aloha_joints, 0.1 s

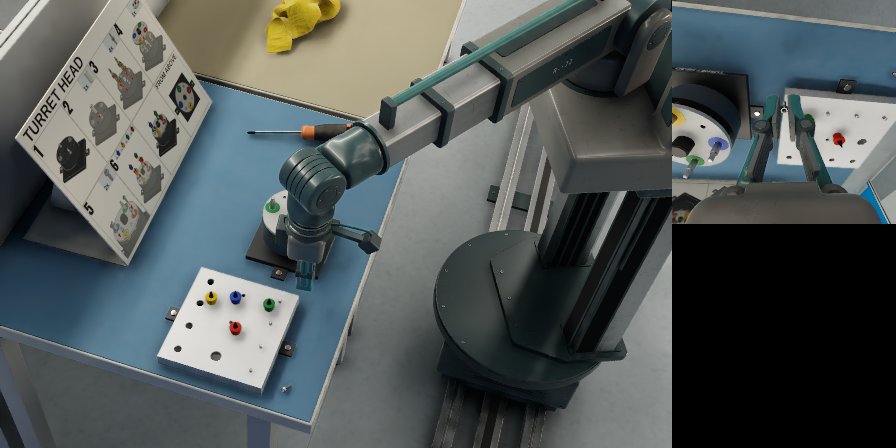R joints -32 89 89 89 0 -89 -131, 589 342 872, 0 0 -100, 28 96 0, 8. Torso joints 622. Camera 724 1187 2065, -13 -62 -78, -99 12 7
[-0.566, 1.552, 0.089, 0.089, -0.001, -1.554, -2.294, 0.08, 0.622]

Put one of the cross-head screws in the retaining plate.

[-0.497, 1.604, 0.072, 0.072, -0.002, -1.606, -2.573, 0.07, 0.622]
